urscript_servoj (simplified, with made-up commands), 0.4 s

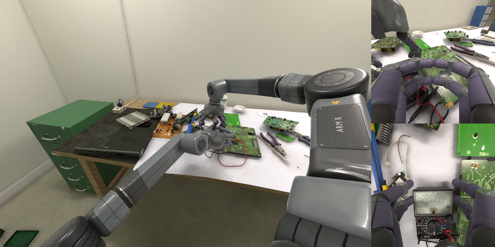R joints -39 118 20 71 -69 67 -51, 659 -595 38, 15 -14 -98, -70 -72 0, 87, tips 22 -53 176, 22 53 176, -22 55 176, -22 -55 176. L joints 60 -18 -72 58 -110 24 -110, 523 -561 76, 21 -93 -29, -98 -22 0, 0, tips 22 9 156, 22 -7 156, -22 -7 157, -22 8 157. Torso joints 378. Camera 126 -50 504, 72 -47 -51, -55 -84 0
right: servoj([-0.6800, 2.0620, 0.3447, 1.2443, -1.2099, 1.1776, -0.8938])
right: rq_move(108)
right: set_thumb([0.022, -0.053, 0.176])
right: set_index([0.022, 0.053, 0.176])
right: set_middle([-0.022, 0.055, 0.176])
right: set_ring([-0.022, -0.055, 0.176])
left: servoj([1.0468, -0.3194, -1.2648, 1.0047, -1.9161, 0.4132, -1.9169])
left: rq_move(255)
left: set_thumb([0.022, 0.009, 0.156])
left: set_index([0.022, -0.007, 0.156])
left: set_middle([-0.022, -0.007, 0.157])
left: set_ring([-0.022, 0.008, 0.157])
set_torso([0.378])

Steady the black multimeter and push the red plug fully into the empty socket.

right: servoj([-0.6819, 2.0625, 0.3457, 1.2418, -1.2078, 1.1788, -0.8961])
right: rq_move(107)
right: set_middle([-0.022, 0.010, 0.167])
right: set_ring([-0.022, -0.010, 0.167])
left: servoj([1.0334, -0.3315, -1.2642, 0.9695, -1.8748, 0.4017, -1.9772])
left: rq_move(254)
left: set_thumb([0.022, 0.007, 0.155])
left: set_index([0.022, -0.003, 0.154])
left: set_middle([-0.022, -0.003, 0.154])
left: set_ring([-0.022, 0.003, 0.154])
